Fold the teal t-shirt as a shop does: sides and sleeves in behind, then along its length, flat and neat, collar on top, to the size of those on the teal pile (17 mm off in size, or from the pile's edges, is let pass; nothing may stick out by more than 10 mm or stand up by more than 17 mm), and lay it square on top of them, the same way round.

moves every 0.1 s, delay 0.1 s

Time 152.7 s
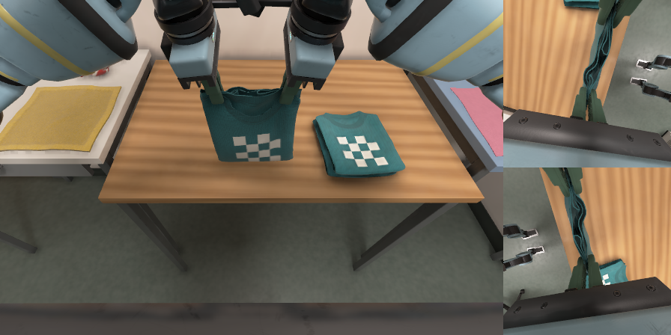C554 R514568338486597518502482598007e588544299 L485567339514597518498518402006e411544300 E500554

R500490503494500500500e495486501 L500490502494500500500e505486502
R500493502495500500500e496489501 L500492502495500500500e504488501
R500495501497500500500e497493501 L500496502e502490500
R500497501498500500500 L500497501498499500500e501491500
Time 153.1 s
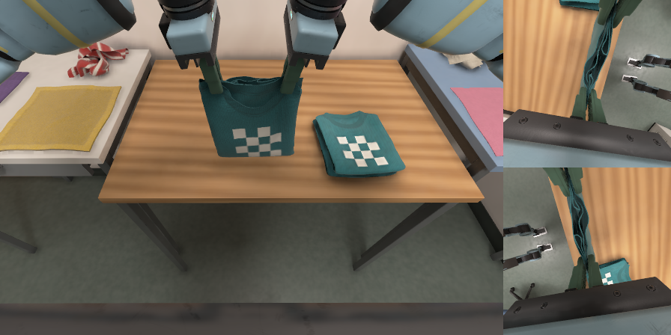C554 R514564339486599510502490599007e586538299 L485563340514599509498510400006e414538301 E500554

hold
R500499500 L500499500500500500500
L500500500
hold
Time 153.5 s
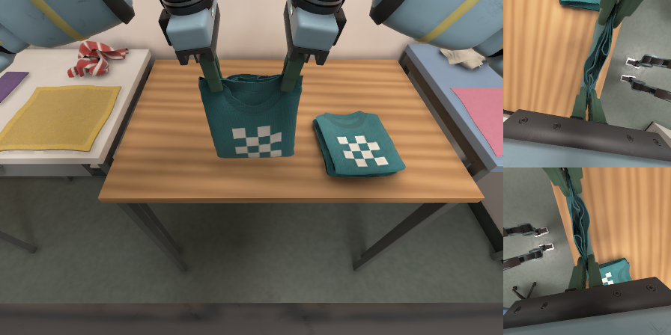C554 R514563339486599509502491600007e585537300 L485563340514599508498509400006e414535301 E500554

hold
hold
hold
hold
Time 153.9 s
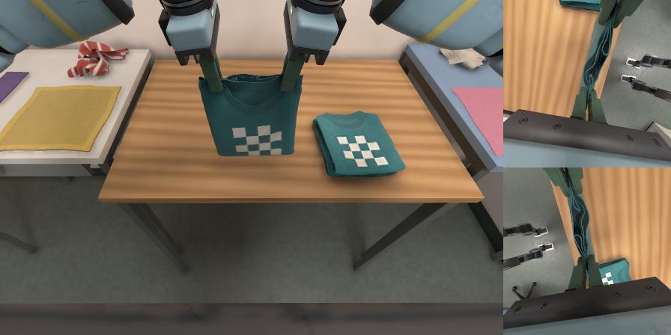C554 R514563339486599509502491600007e585537300 L485563340514599509498509400006e414535301 E500554

hold
hold
hold
hold
hold
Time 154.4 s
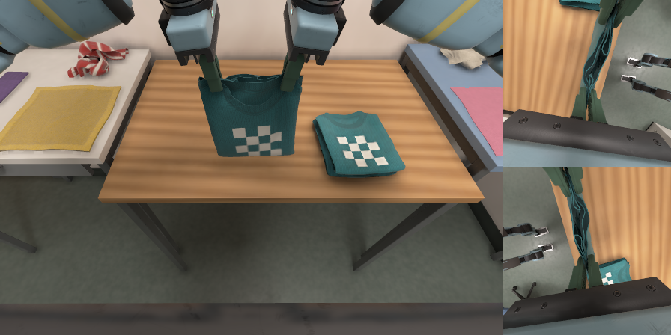C554 R514563339486599509502491600007e585537300 L485563340514599509498509400006e414535301 E500554

hold
B500497500
B500493500
B500488500
R502500500 B500484500
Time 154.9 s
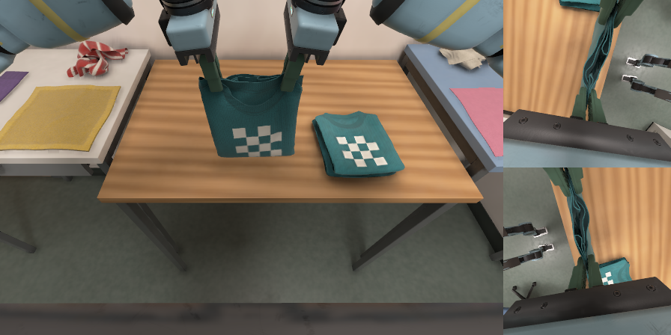C554 R514563339487599509502491600007e586537300 L485563340514599509498509400006e414535301 E500554

B500480500
B500476500
B500473499
B500471499
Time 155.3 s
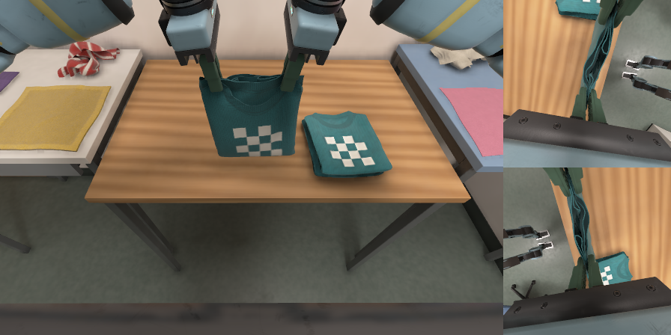C554 R514563339487599509502491600007e585537300 L485563340514599509498509400006e414535301 E500554

B500468500
B500465500
B500464499
B500463499
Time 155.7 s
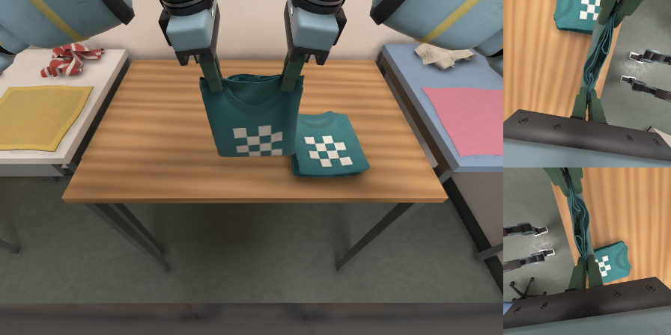C554 R514563339486599509502491600007e585537300 L485563340514599509498509400006e414535301 E500554

R500500500 B500462500
B500462500
B500462500
B500464499
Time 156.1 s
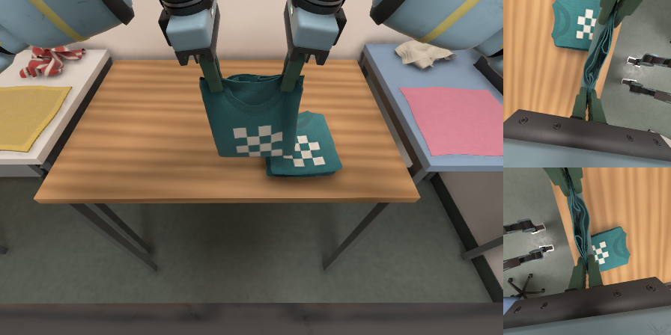C554 R514563339486599509502491600007e585537300 L485563340514599509498509400006e414535301 E500554

B500466499
B500468500
B500470500
B500472500
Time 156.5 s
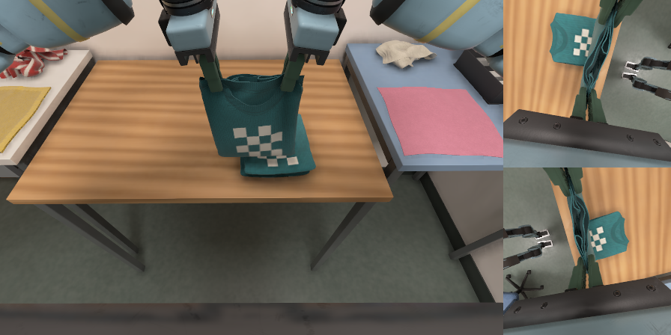C554 R514563339486599509502491600007e585537300 L485563340514599509498509400006e413535301 E500554

B500476500
B500479500
B500484499
B500488499
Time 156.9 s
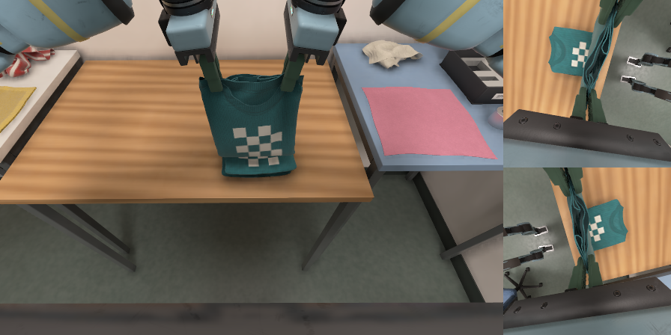C554 R514564339486599509502491600007e585537300 L485563340514599509498509400006e413535301 E500554

B500492500
hold
hold
hold
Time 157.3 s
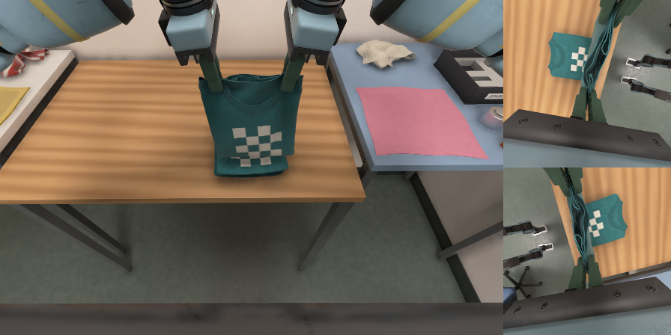C554 R514564339486599509502491600007e585537300 L485563340514599509498509400006e413535301 E500554

hold
R501500499 L501500499 B501499500
R501500497 L501500497 B502499500
R500500496 L500500496 B504500500
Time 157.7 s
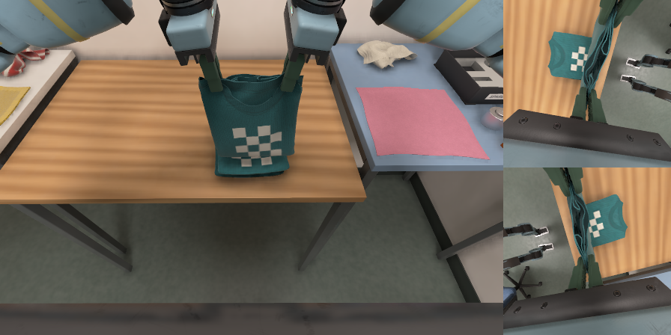C554 R514563339486599509502491600007e585537300 L485563340514599509498509400006e414535301 E500554

R499500495 L499500495 B506500500
R499500493 L499500494 B507500500
R501501492 L500501492 B508500500
R501500491 L501500490 B509500500
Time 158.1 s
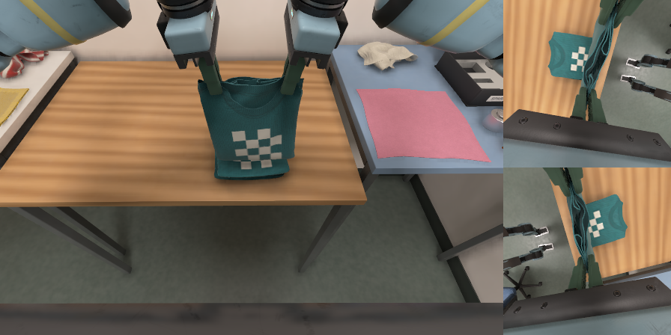C554 R514563337486599509502491600007e586537299 L485563337514599509498509400006e413536300 E500554

R500500489 L500500489 B510500500
R500500488 L500500489 B512500500
R500500488 L500500488 B513500500
R500500487 L500500487 B514500500
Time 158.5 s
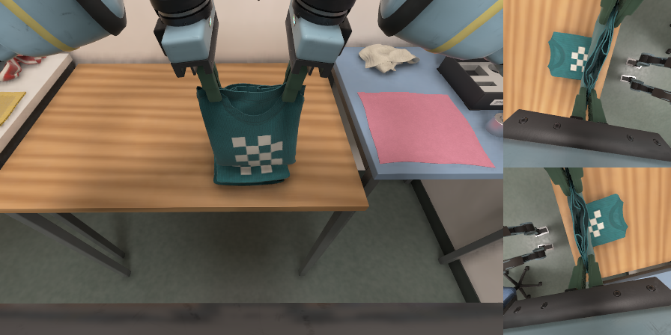C554 R514564333486599509502491600007e588538300 L485563333514599509498509400006e411536301 E500554

R500501486 L500500485 B514500500
R500500484 L500499484 B515500500
R500500484 L500500484 B515500500
R500500484 L501500484 B516500500
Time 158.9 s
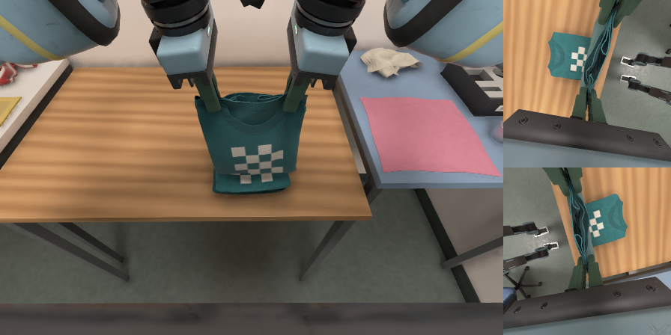C554 R514563326486599509502491600007e590539298 L485563327514599509498509400006e409537299 E500554

R500501484 L500500484 B517500500
R501500483 L500500483 B517500500
R501500483 L500500484 B517500500
R500500483 L500500483 B517500500
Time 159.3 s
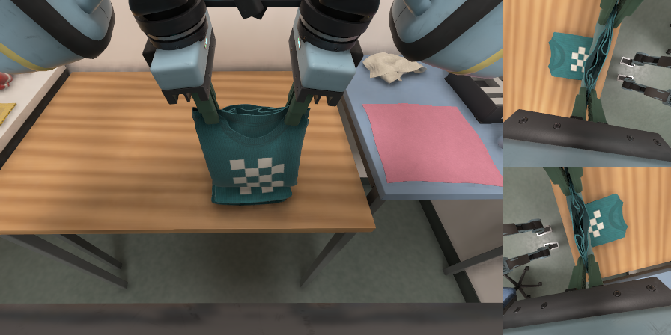C554 R514564319486599509502491600007e591539298 L485563319514599509498509400006e407537299 E500554

R500500483 L500500483e495496498 B517500500
R500500484 L500500484e498498499 B516500500
R500500484 L500499484e498499499 B516500500
R500500484 L501500484 B515500500
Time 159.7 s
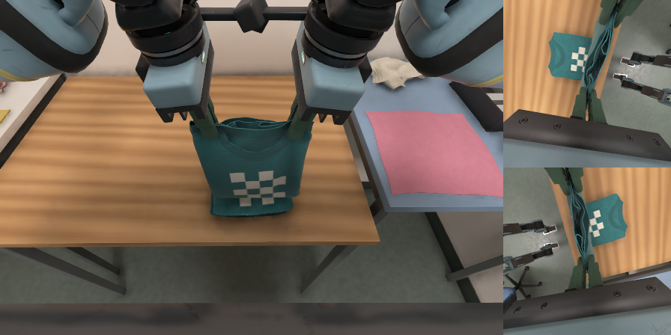C554 R514563312486599509502491600007e592539297 L485563312514599509498509400006e406537298 E500554

R500500485 L500500485 B515500500
R500501486 L500500486 B514500500
R500500487 L500499487 B513500500
R500500487 L500500487 B512500500
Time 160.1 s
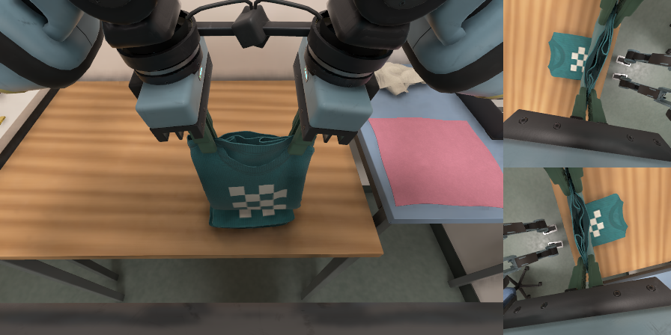C554 R514564305486599509502491600007e593540297 L485563306514599509499509400006e405537298 E500554

R501500488 L500500488 B512500500
R500500489 L500500490 B511500500
R500500491 L500500491 B509500500
R500500492 L500500492 B507500500
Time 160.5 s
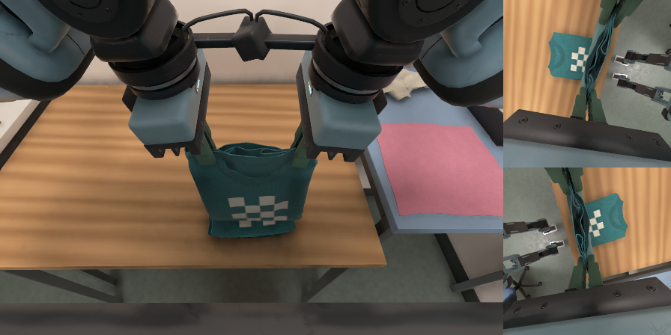C554 R514564300486599509502491600007e593539297 L485563301514599509498509400006e405537298 E500554

R500499493 L500499493 B506500500
R500499494 L500499494 B505500500
R500500496 L500500496 B504500500
hold
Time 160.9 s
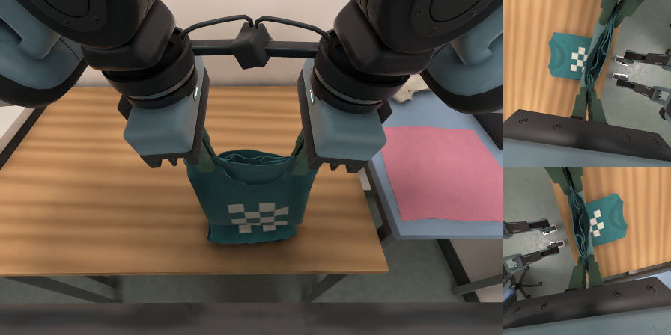C554 R514564298486599509502491600007e593539297 L485563298514599509498509400006e405536298 E500554

B501500500
hold
L500500499
hold
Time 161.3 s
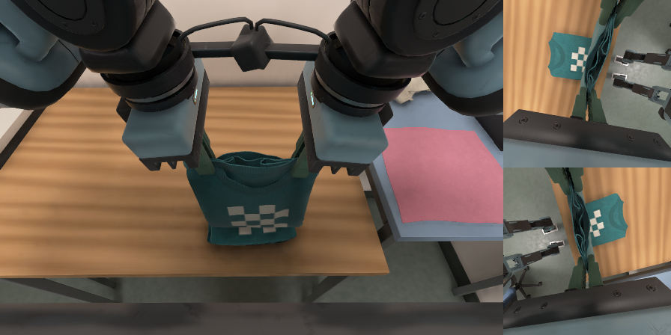C554 R514564297486599509502491600007e593539297 L485563297514599509498509400006e405536298 E500554

hold
hold
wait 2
R499500498e500497500 L499500498
R499500495499500500500e502493499 L499500495499500500500e496493498
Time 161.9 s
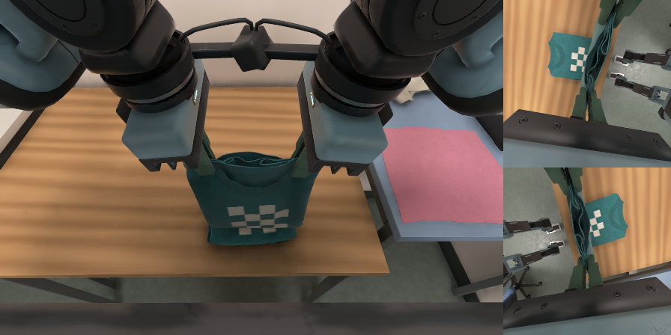C554 R514564297486599509502491600007e593539297 L485563297514599509498509400006e405536298 E500554

R498501492498499500500e502491499 L498500491e495489497
R498502489498499500500e501491499 L497501489498499500500e494491497
R497504487497499500500e500493500 L497504487497499500500e495496497
R497505489497499500500e499494500 L497505488497499500500e497501498
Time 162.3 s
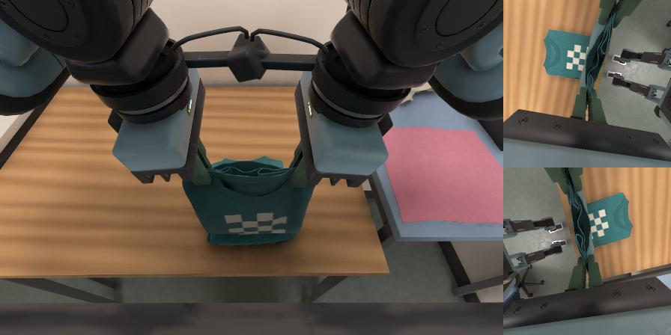C554 R513564293486599507501493600007e594536297 L484564293514599507499507400006e403533297 E500554

R498508492497499500500e500496499 L498507491497499500500
R498510496496499500500e502499499 L498510496496499500500
R499512499496499500500 L499512498496500500500
R499513500496500500500 L499513500496500500500
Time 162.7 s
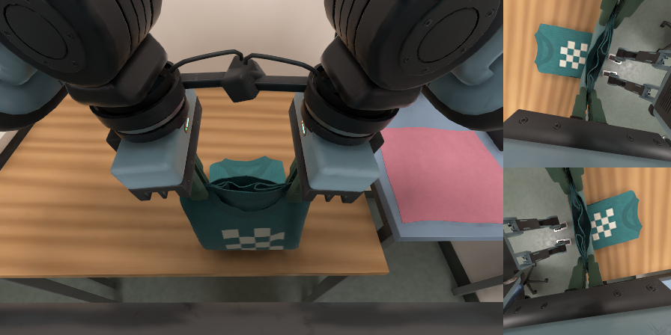C554 R512568290486599502499498600007e594534297 L483567290514599502500502400006e402535297 E500554

R500510504495500500500 L500511504496500500500
R500507509495500500500 L500508508495500500500
R500506513495500500500 L500506512495500500500
R500506514496500500500 L500506514495500500500
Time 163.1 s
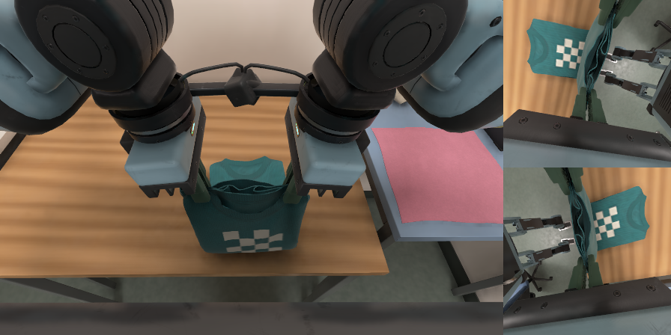C554 R512573293486599495499505600007e594538297 L483572292514599495500495400006e401539296 E500554

R500506513496500500500 L500506513496500500500
R500506512496500500500 L499507512497500500500
R499507511497500500500 L499507512497500500500
R499507511497500500500 L500508512497500500500
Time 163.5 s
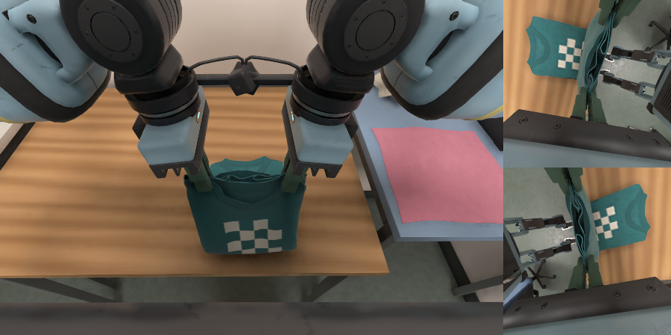C554 R512575298486598489499511599006e594541297 L483575298514599490500490401006e401542296 E500554

R499508512497500500500 L500508511497500500500
R500508512497500500500 L500508511496500500500
R500508512497500500500 L500508511496500500500
R500509511497500500500 L500509512497500500500
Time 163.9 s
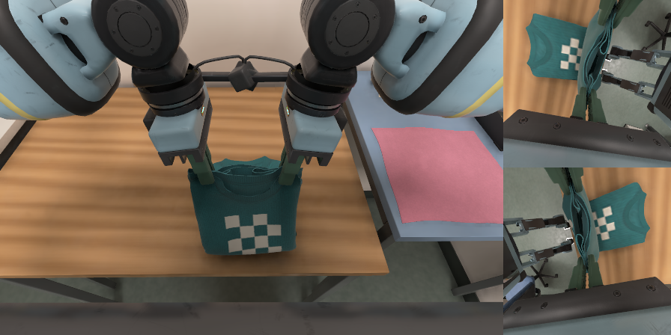C554 R512579303486598484499516599006e593544297 L483578303514598484500484401006e402545297 E500554

R500509510497500500500 L499509511497500500500
R500509510497500500500 L499509510497499500500
R499507509497500500500 L500508509498499500500
R499506508 L500507507498500500500
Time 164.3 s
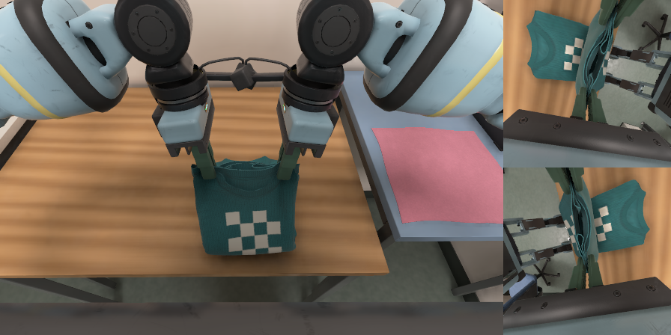C554 R512583308486597480499520598006e592546297 L483582308514597480501480402006e403547297 E500554

R500504505499500500500 L500504505
R500503503499501500500 L500503503
hold
hold
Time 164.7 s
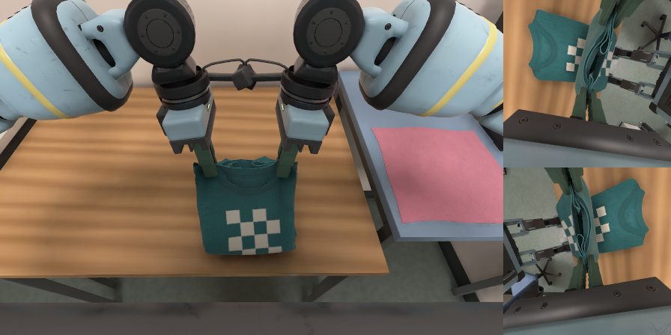C554 R512585310486597478500522598006e591548297 L483584310514597478501478402006e404548297 E500554

hold
hold
L500499500499500500500
hold
L500500500
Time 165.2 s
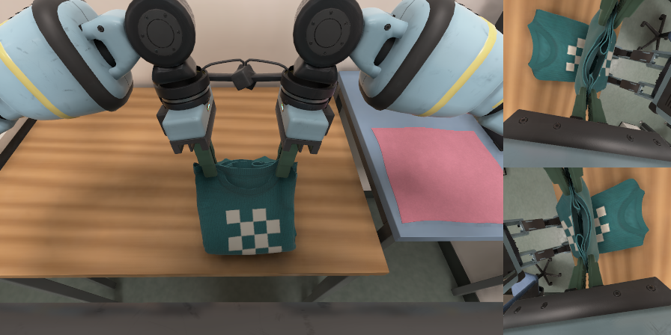C554 R511585310486597478500522598006e591548298 L483584310514597478501477403006e404549297 E500554

hold
R500500501499500500500 L500501501
R500502502 L500502502
R500504505498499500500 L500504504499500500500
R500507507498499500500 L500506507498500500500
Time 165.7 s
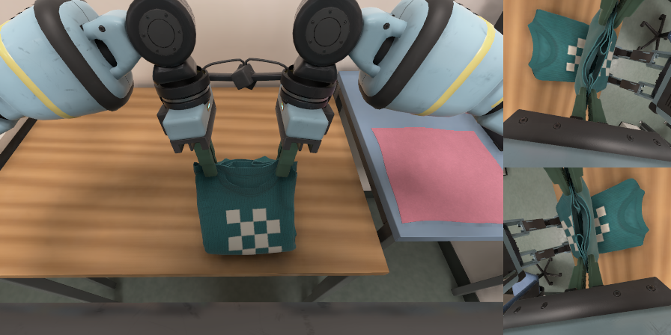C554 R512585310486596478500523597006e591548298 L483584310514597478501477403006e404549297 E500554

R500509510497500500500 L500509510497500500500
R500511512497500500500 L500511512496500500500
R500512514496500500500 L500512514496500500500
R500513515496500500500 L500513514496500500500
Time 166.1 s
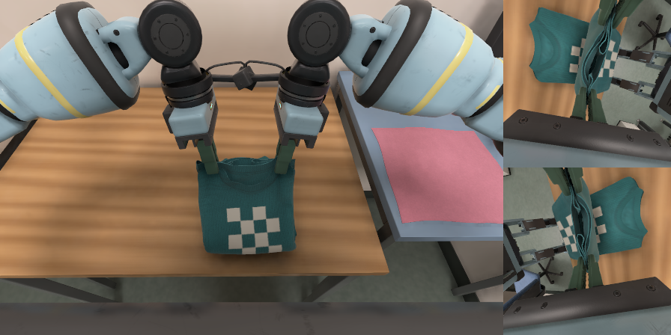C554 R512589314486595474499527596006e589550298 L483588314514595474501473404006e406551298 E500554

R500514515496500500500 L500514514496500500500
R500515514496500500500 L499515515496500500500
R500515515496500500500 L499515515496500500500
R499515515496500500500e489503503 L500515514496500500500
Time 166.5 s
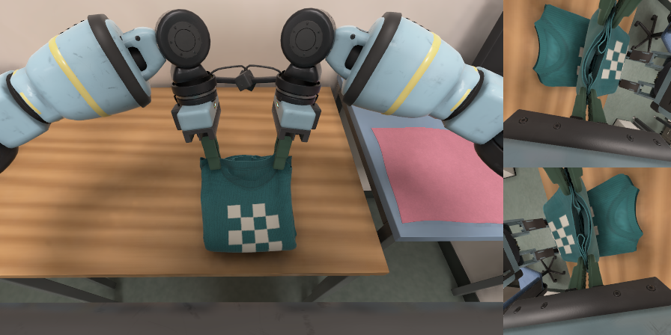C554 R512595321486594468499533594006e585553299 L483593321514594468500467406006e410554299 E500554

R499515515496501500500 L500515514496500500500
R500515515496500500500 L500516514496500500500e512503503
R500516515496500500500 L500515515497500500500
R500517514497500500500 L500516514497500500500
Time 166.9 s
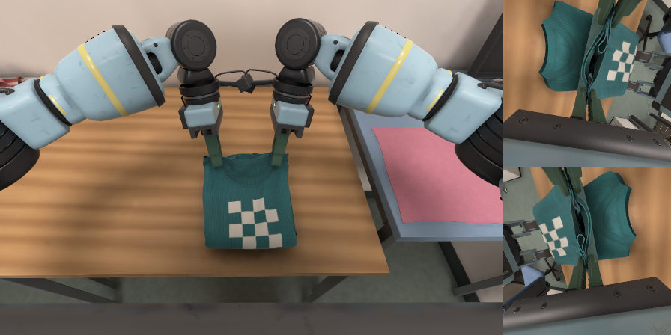C554 R512601327486591462499539592006e580555300 L483600327514591461500461408006e415556300 E500554

R500517514497500500500 L500517514496500500500
R500516514497500500500 L500516514496500500500
R499516514496500500500 L500515513497500500500
R500515513496500500500 L499515512497500500500
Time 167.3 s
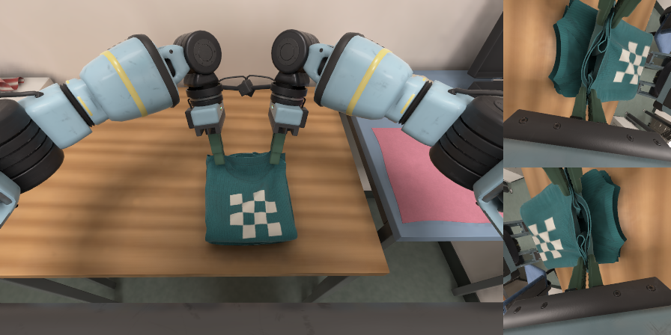C554 R512608333486589457499544590006e573557301 L483607333514589456500456410006e422558301 E500554

R499513511497500500500 L499513511497500500500
R499511510497500500500 L500511509497499500500
R500509508 L500508506498500500500
R500507505499501500500 L499506504499500500500
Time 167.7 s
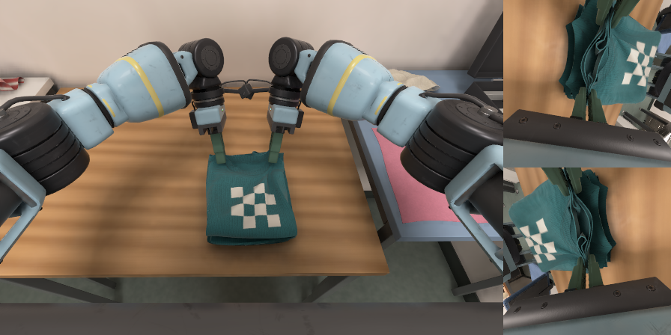C554 R511614338486586451499549587007e563559301 L483612338514586452500451413006e430560301 E500554

R500505503 L500504503
hold
R500503502501500499500
hold
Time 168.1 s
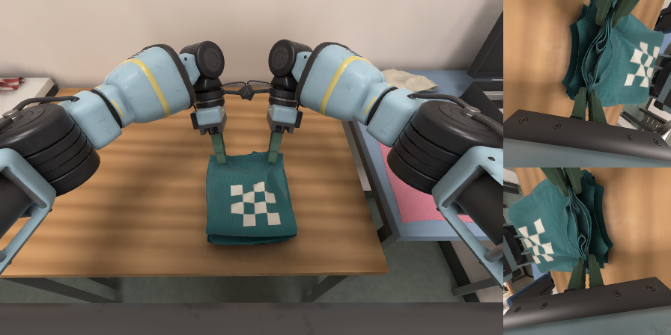C554 R511615339486585450499551586008e560559301 L483614339515586451500450413007e433560302 E500554

hold
hold
hold
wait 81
R500501502502500500506 L500500501500500500507
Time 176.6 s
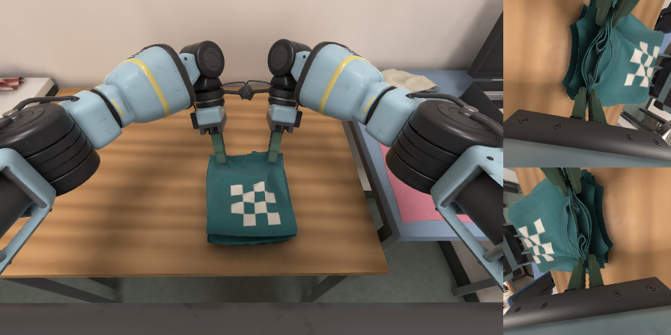C554 R511615339486585449499551586008e559559301 L483614339514586451500450413007e433560302 E500554

R500500502502500500513 L500498501500500500513
R500498502503500500500 L500497502502500500500
R500497502505500500500 L500498503505500500500
R500498504509500500500 L500498504509500500500
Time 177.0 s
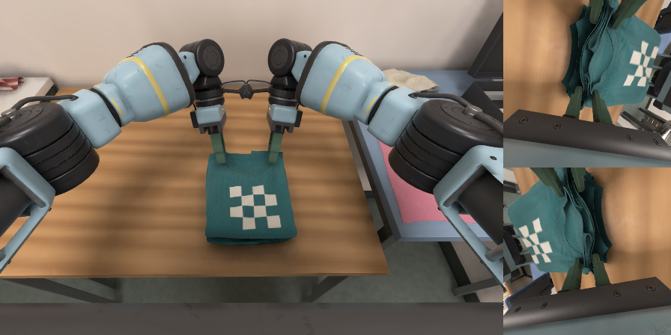C554 R511615339486586451499549587021e561559301 L483613339514586451500451413020e432559301 E500554

R500499506512500500500 L500499506512500500500
R500501507513500500500 L500501508514500500500
R500502508514501501500e520496499 L501502509514500500503e484495499
R500503509513501501500e517496499 L500503510513500500500
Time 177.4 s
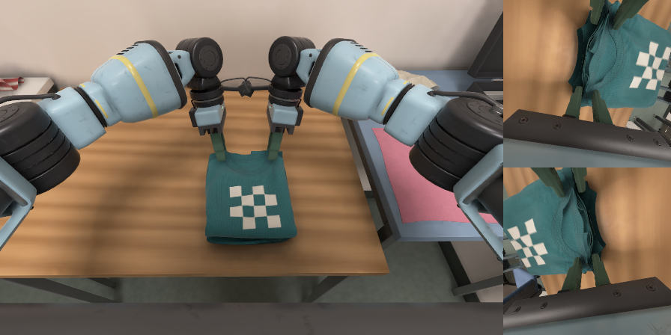C554 R512614342487593466499535594021e568558301 L483613341514593466500466406020e425559301 E500554

R501502510512500500500 L500502510512500500500
R500503510509500500500 L500503510509500500500
R500501511507500500500 L500501511507500500500
R501500510504500500500 L500500510504500500500
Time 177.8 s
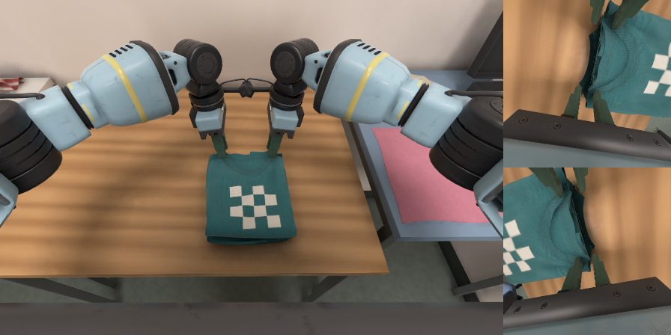C554 R512615346486597483500518598021e574557301 L483614346514597483500483402023e421558301 E500554

R501498509502500500503 L500498509
R500495508502500500500 L500495508502500500500
R499491507504500500500 L500492507504500500503
R499486506506500500500 L500487505506500500500
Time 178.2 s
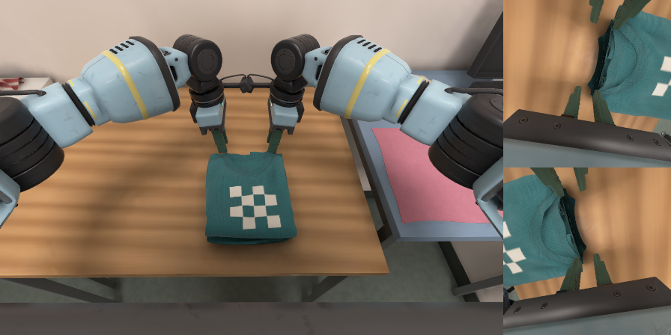C554 R512615350486598487500513599024e573556301 L483613350514598487500487401023e422557301 E500554

R500483504506500500503 L500483504506500500500
R503484500504500500500 L498483501504500500500
R506486497503500500500 L496486498502500500503
R509484494502501500500 L492484495502501501500
